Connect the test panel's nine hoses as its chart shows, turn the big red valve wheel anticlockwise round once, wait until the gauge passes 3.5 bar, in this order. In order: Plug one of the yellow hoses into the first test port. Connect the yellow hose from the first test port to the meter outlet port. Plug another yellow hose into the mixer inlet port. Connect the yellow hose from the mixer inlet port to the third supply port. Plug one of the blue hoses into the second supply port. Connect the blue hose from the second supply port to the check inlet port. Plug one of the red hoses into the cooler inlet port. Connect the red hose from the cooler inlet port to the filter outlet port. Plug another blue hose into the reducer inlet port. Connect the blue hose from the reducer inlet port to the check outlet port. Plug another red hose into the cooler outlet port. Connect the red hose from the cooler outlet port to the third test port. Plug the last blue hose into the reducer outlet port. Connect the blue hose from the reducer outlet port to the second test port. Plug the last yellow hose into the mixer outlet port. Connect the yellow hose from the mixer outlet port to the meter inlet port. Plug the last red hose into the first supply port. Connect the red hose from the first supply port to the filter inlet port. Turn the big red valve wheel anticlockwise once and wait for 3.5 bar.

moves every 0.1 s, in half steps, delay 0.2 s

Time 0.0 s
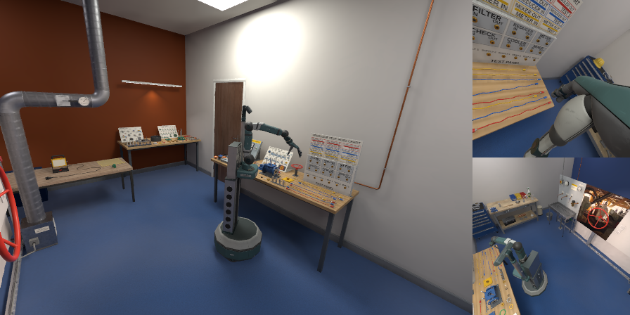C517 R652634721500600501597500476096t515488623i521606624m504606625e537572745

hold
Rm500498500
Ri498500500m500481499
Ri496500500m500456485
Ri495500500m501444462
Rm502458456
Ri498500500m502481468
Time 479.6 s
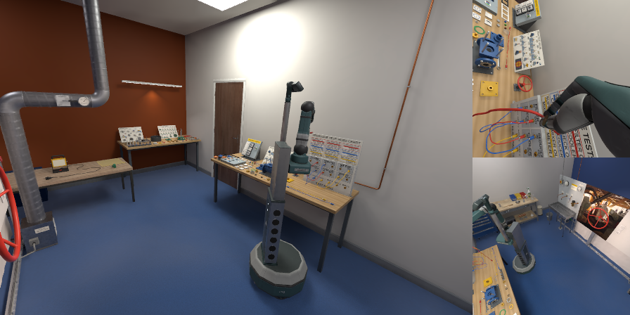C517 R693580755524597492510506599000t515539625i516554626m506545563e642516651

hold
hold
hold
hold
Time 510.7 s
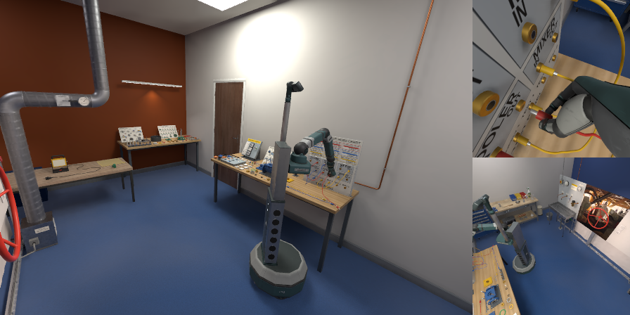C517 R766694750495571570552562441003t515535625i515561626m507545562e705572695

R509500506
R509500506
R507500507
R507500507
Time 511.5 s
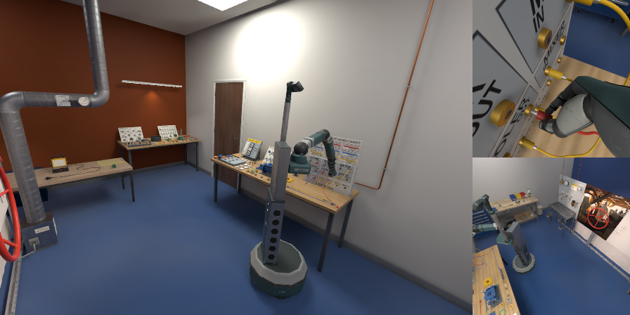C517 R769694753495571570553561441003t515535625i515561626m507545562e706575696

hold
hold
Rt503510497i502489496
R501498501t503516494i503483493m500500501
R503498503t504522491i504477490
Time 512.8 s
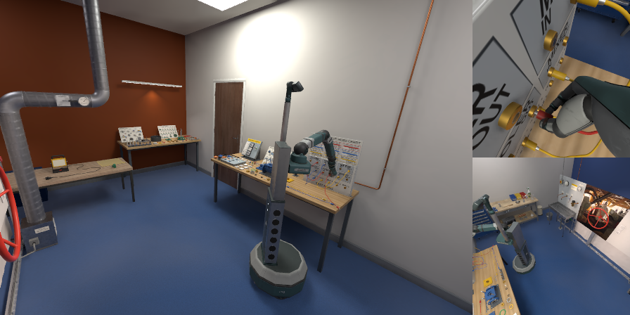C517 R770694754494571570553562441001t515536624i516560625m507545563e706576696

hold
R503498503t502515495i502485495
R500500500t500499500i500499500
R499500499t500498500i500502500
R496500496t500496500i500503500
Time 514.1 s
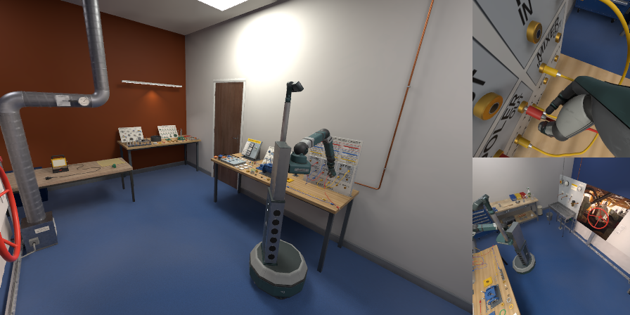C517 R766695751495571570553561442009t514531624i515563626m507545566e705573695

Rt500504500i500497500m499501504
hold
R500500500t500504500i500496500
Rt500504500i500496500m500500501
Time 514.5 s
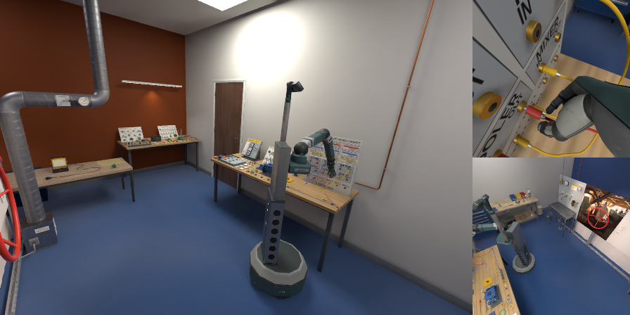C517 R766695751495571570553561442008t515531624i516564625m506543572e705573695

Rt500504500
Rt500504500i501496500
Rt500504500i501496500
Rt500499500i500496500
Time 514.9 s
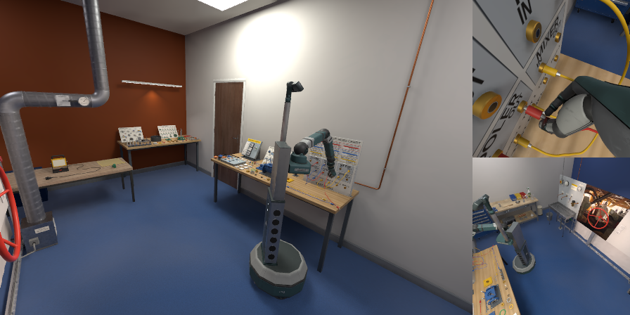C517 R766695751495571570553561442000t515536624i516558625m506544574e705573695

Rt500502499i500498499
Rt501507498i501494498m500500498
Rt501512496i502490496m500500497
Rt501513496i502489496
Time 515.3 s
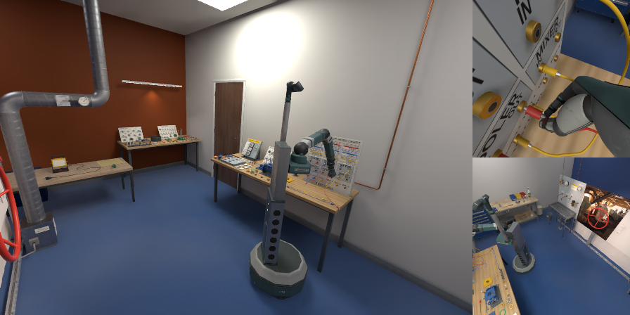C517 R766695751495571570553561442000t515536625i516556626m506544574e705573695

Rt501513496m500500497
Ri502488496m500500497
Rm500500497
Rm500500497
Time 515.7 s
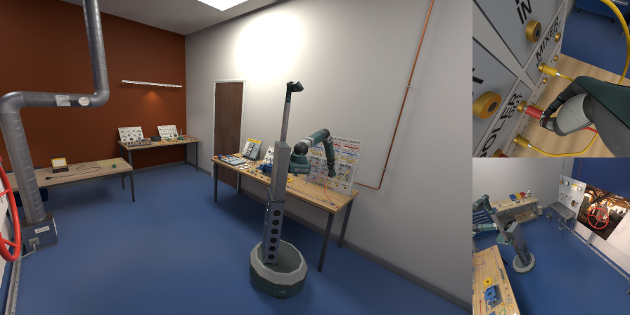C517 R766695751494571570553561442000t515538624i517556625m506544571e705573695

Rt501513495m500500497
Rt501514495i502487495m500500497
R501500501m500500497
R506500506
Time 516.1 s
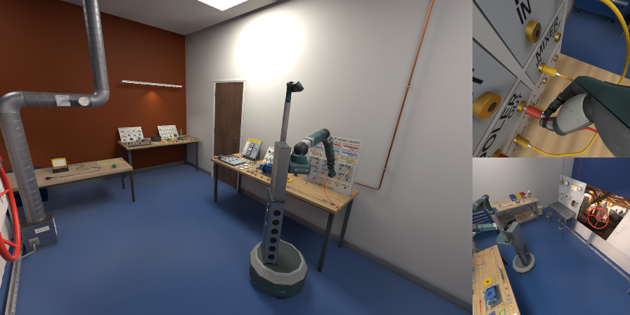C517 R766695750494571570553561442000t516538624i517555625m506544567e705573695

R510500510m500500497
R513496513
R516494515
R514492517
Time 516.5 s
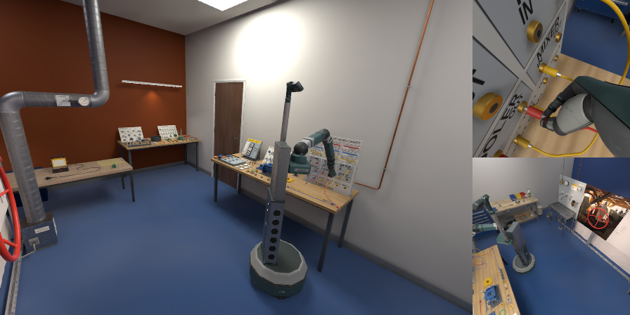C517 R767695751494571570553561442000t514539624i517556626m506544565e705574696

R514490520m500501499
R516492521
R513494521
R510494515
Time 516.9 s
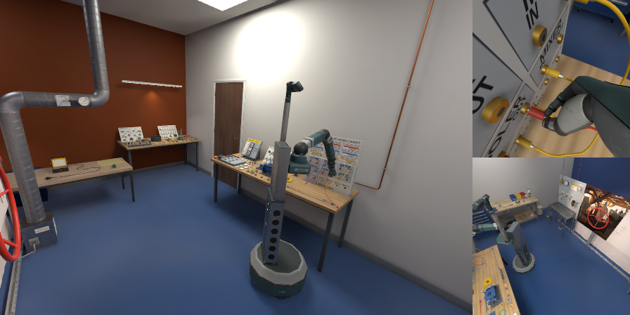C517 R768694752494572569553561441000t511540624i516557626m506544563e705575696

R512492514
hold
R510494515
hold
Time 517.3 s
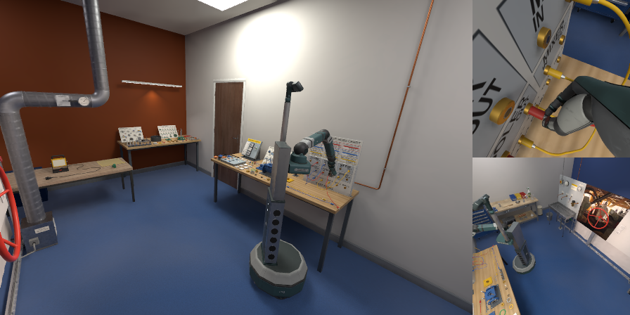C517 R768694753494572569552561441000t511540624i516557626m506545562e705575696

hold
hold
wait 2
R506494511t505510497i502486495m500500501
R502494507t504501499i501495497m500500502
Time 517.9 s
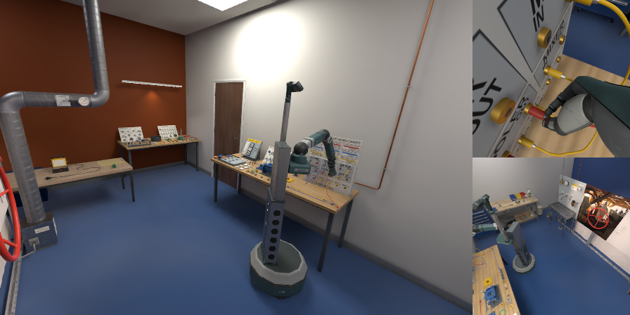C517 R768694753494572569552562441000t511540623i516558626m506545562e705575696

R499494504t504491501i500505499m500500506
R497496500t503486501i500508499m500499510
R496494496t501486501i499508500
R494494492t500492500i499506500
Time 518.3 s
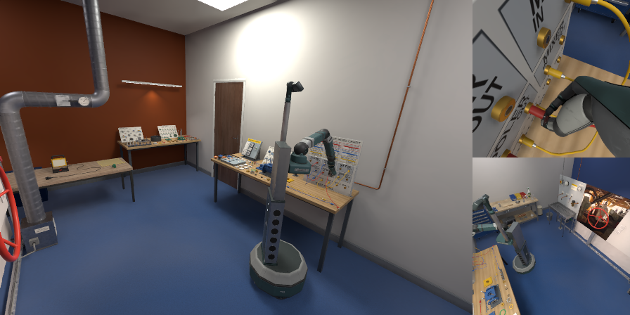C517 R768693753494571570553561442001t515537624i516561625m506545566e705574696

R495490485t500497500i499502500m500500502
R497482477m500500502
R497472469499500499500i500499500
R494466463
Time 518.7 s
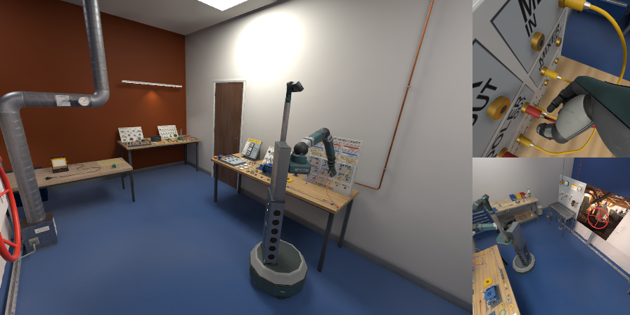C517 R767691750495571570553561442014t515526624i515568625m506544573e705571695

R482466464
R473464465
R477442469500500500500
R490424468500502500500
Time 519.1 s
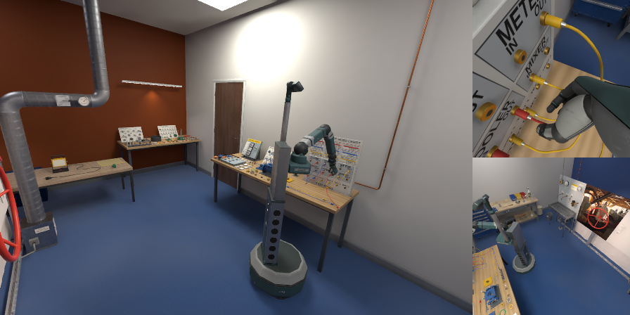C517 R764684743496572569554560441014t515526624i515567625m506544575e703563691

R506434439499506499500
R517454408499508496500
R522470391497510494500
R523478386497510494500
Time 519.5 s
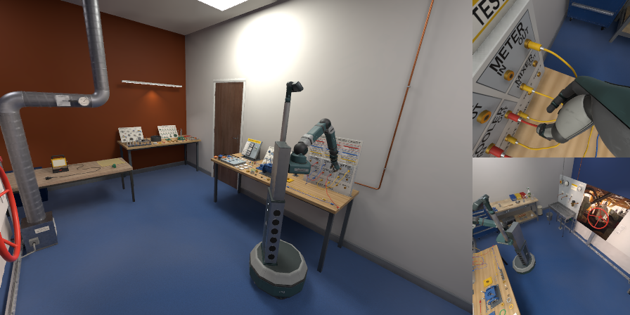C517 R763670731499572569553559439014t515526624i515567625m506544575e698550684

R525484385497510494500
R525486385496512496500
R525484382496514496500
R525482382497514494500
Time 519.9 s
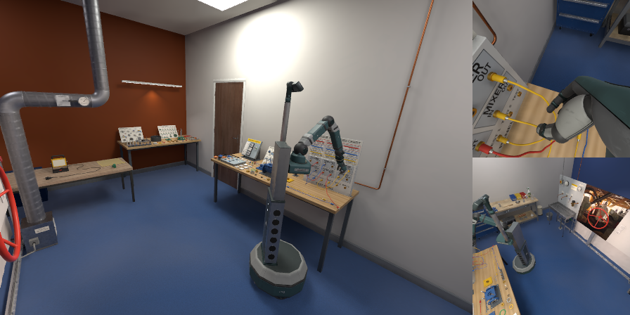C517 R770665704509574567550555433014t515526624i515567625m506544575e698542668

R523484381496512496500
R522484382494512494500
R515484381494512494500
R502484380494514494500
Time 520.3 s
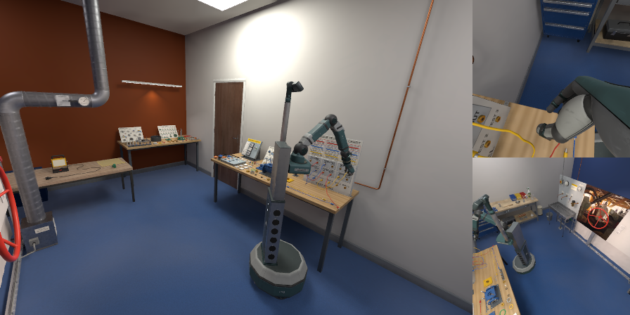C517 R775662679518575564545551427014t515526624i515567625m506544575e697538657

R488482380494514494500
R475482382493512496500
R468482383493512496500
R464482385493514496500
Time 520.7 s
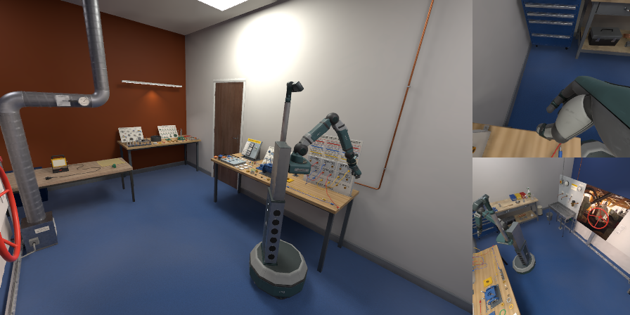C517 R774658656526576559540547422014t515526624i515567625m506544575e695536649

R461482385493514499500
R463484386493514499500
R464484385491514497500
R461482385491514497500
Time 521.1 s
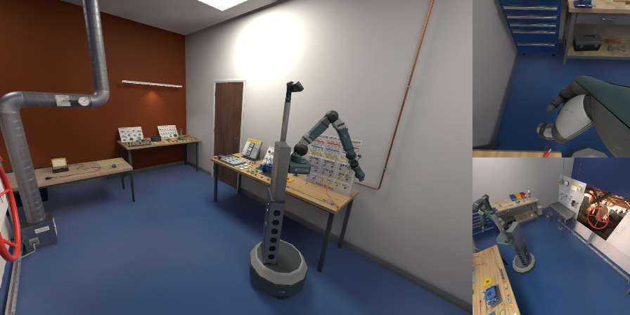C517 R767654632533578552533542416014t515526624i515567625m506544575e688531639

R454482386491514497500
R447482391490514499500
R435480398492514500500
R425480405492516500500
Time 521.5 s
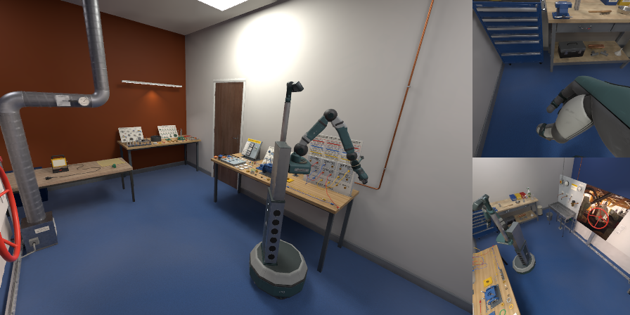C517 R758651608540581543525536410014t515526624i515567625m506544575e681528631

R415480412492514500500
R411480417490514502500
R409480418490516502500
R410482421490516502500
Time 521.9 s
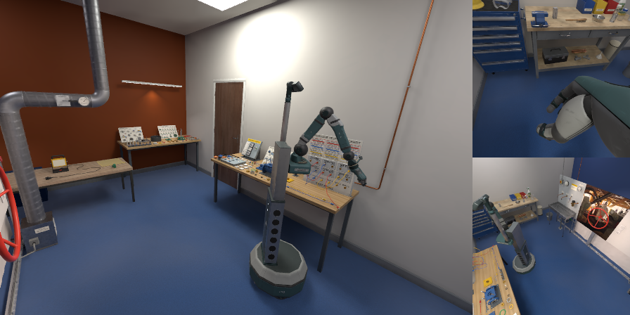C517 R743646588545583533514530406014t515526624i515567625m506544575e671524627

R411482422489516503500
R415482427490516504500
R428484436492514503500
R441488449494510503500
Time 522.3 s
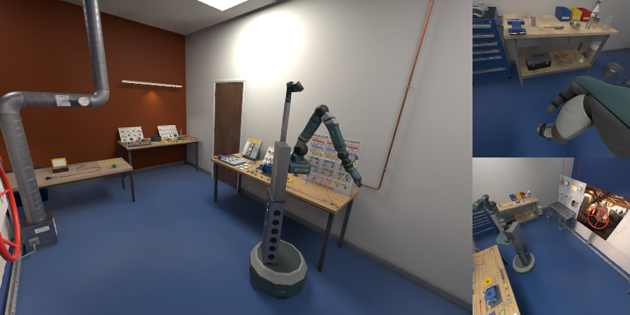C517 R724642571547586521502523403014t515526624i515567625m506544575e661521626

R457492461494508503500
R470494474
R483498486499502501500
hold
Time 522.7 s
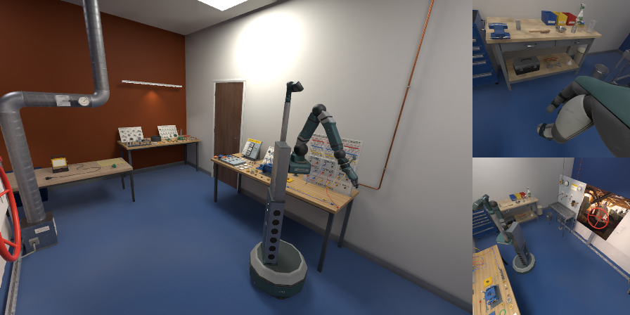C517 R713640562547587514495519402014t515526624i515567625m506544575e656520626

hold
hold
B497500504
B488500516
B475499534
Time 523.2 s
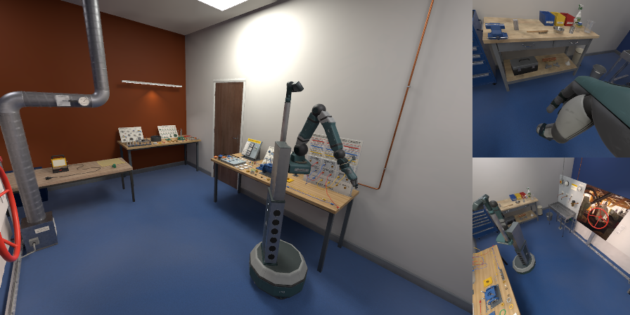C517 R712640561546587514494518402014t515526624i515567625m506544575e655520626

R496496501 B464498549
B456498559
B453497563
B453497565
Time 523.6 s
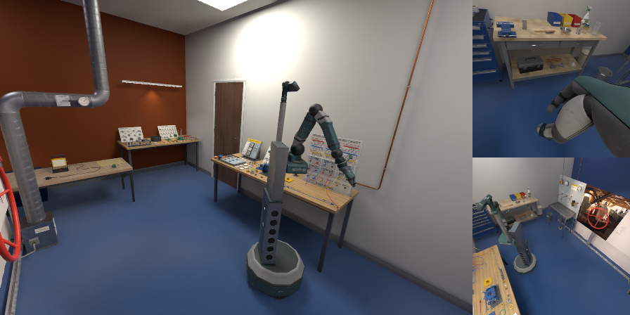C517 R710640569545588518503518402014t515526624i515567625m506544575e648520629

B456498559
B463498548
B475499535
B487499517
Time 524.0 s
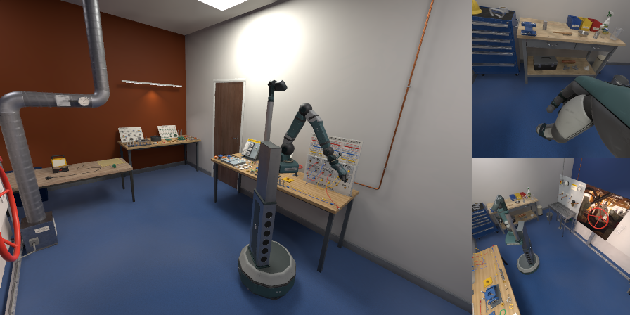C517 R703640585541587526522518404014t515526624i515567625m506544575e631520632

R506504500 B500500507
B511500512
B520500525
R503500503 B527501539
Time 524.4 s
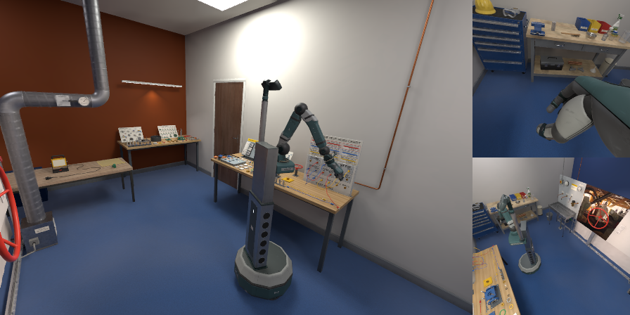C517 R700640591539587529528518406014t515526624i515567625m506544575e625520633

R503500503 B535501551
B542502559
B547503567
B551503572
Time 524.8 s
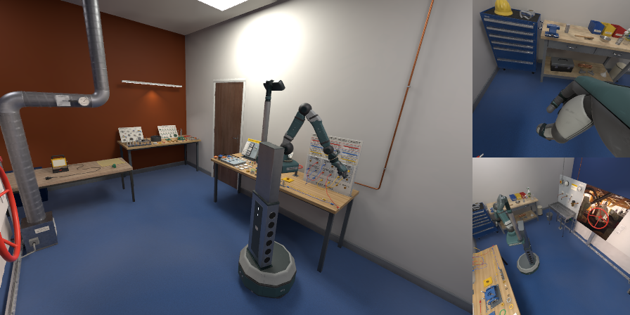C517 R716640607536587533538519409014t515526624i515567625m506544575e637520641

B555504575
R500500503 B556504577
B555504575
B553504572
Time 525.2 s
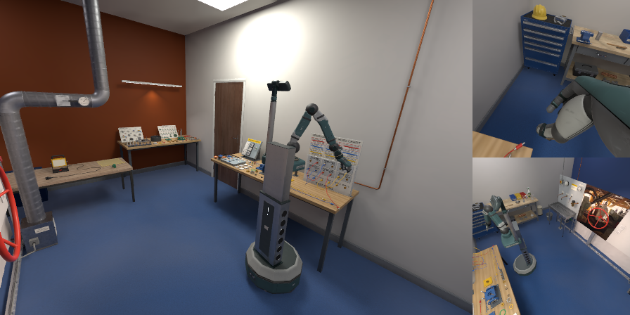C517 R741640644528587540557519420014t515526624i515567625m506544575e656520660

B549503568
B544503560
R499498499 B539502553
B532502543
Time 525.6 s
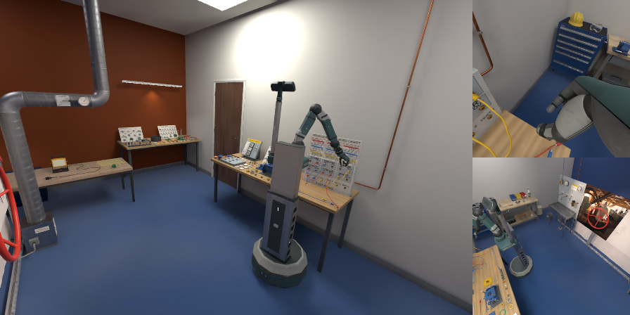C517 R759640687518587545573519434014t515526624i515567625m506544575e672520684

B523501532
R499498496 B515501520
hold
R499500496
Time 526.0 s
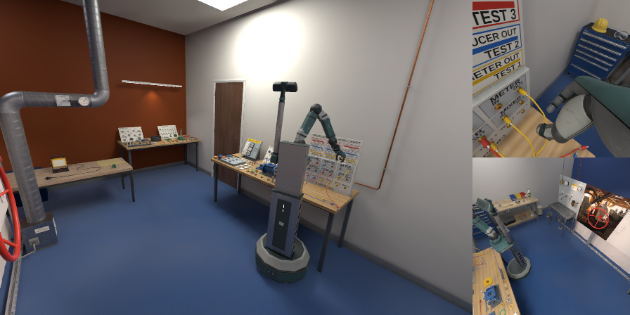C517 R765640716512588547581518445014t515526624i515567625m506544575e679520700

hold
hold
hold
hold
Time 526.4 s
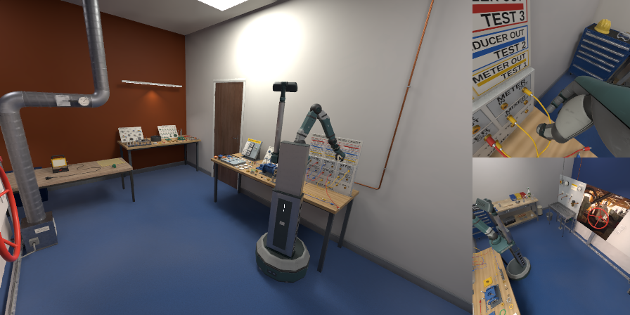C517 R765640717511587547582518446014t515526624i515567625m506544575e680520701

hold
R497510492497498500500
R493524485493494499500
R490540476487490499500
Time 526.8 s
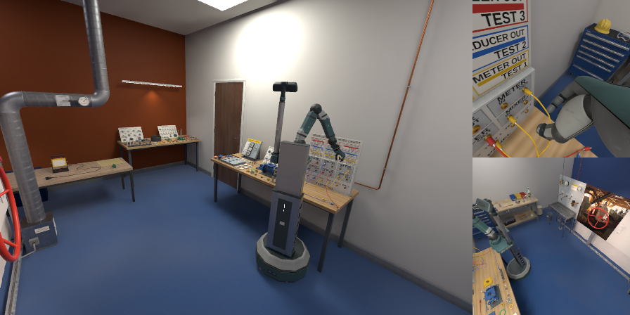C517 R765640718511587547582518446014t515526624i515567625m506544575e680520701

R487552465484486499500
R481568454480484498500
R478580445477480498500
R478586442473478499500
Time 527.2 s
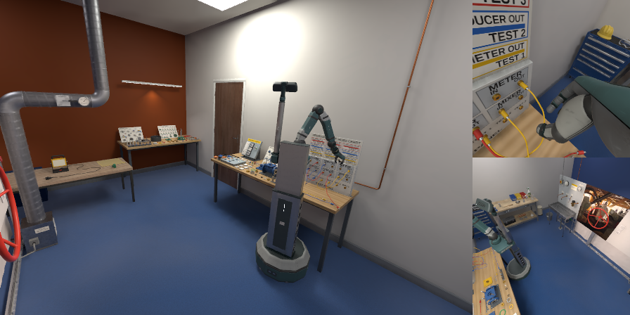C517 R762648712509591540586513451014t515526624i515567625m506544575e686522700

R476588441473478499500
R475588440473480499500
R475588440475480500500
R475588440473480502500
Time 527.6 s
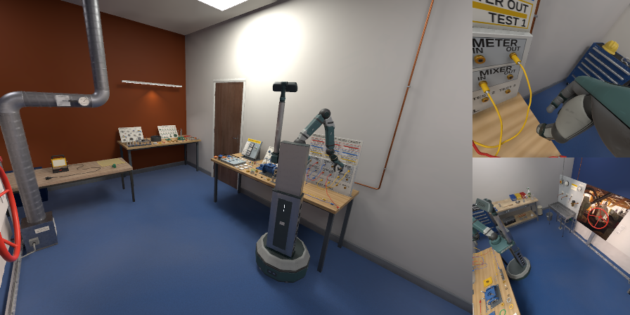C517 R758667700505597523593504463014t515526624i515567625m506544575e702531696

R475588440473480502500
R475588440472480503500
R475590440472480503500
R475590440473480505500
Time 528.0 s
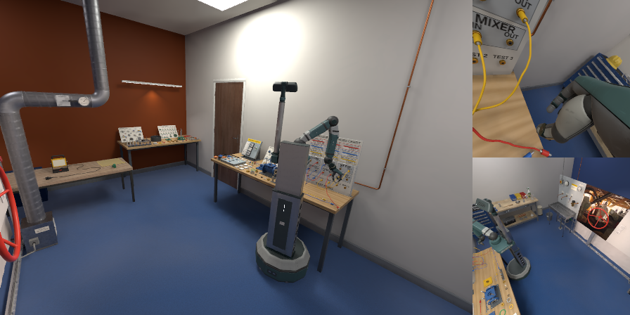C517 R752686687502600504598499478014t515526624i515567625m506544575e718546688

R476588441473480505500
R479586447476482505500
R482584458482486505500
R487574473489492503500
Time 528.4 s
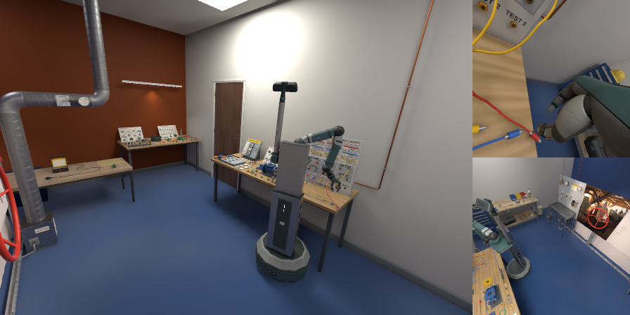C517 R747706673499599483600499493014t515526624i515567625m506544575e729566677

R491562489494496500500
R496544496
R497528500500500500500
R499514501
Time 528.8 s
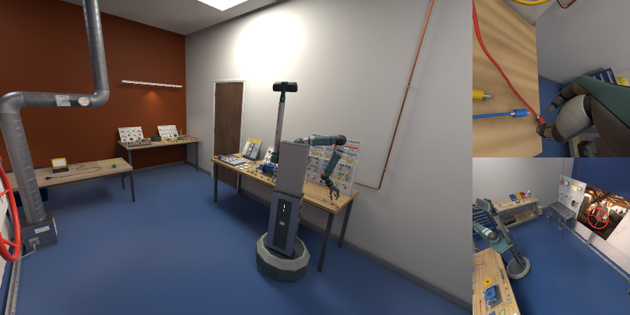C517 R744723667499596473600502500014t515526624i515567625m506544575e733584671

R500504500
hold
hold
R507500493494496500500
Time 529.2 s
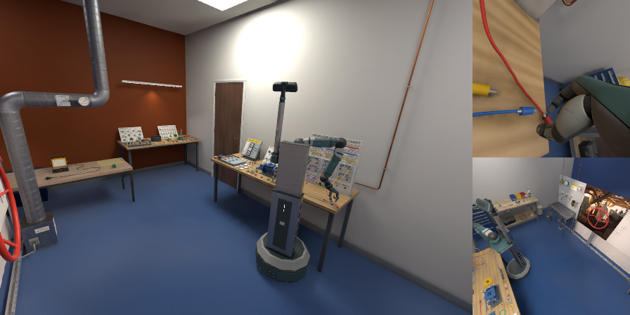C517 R744727667499596473600502500014t515526624i515567625m506544575e733588671

R515500484490490499500
R521506476487488499500
R525512471487490499500
R524522470492496500500
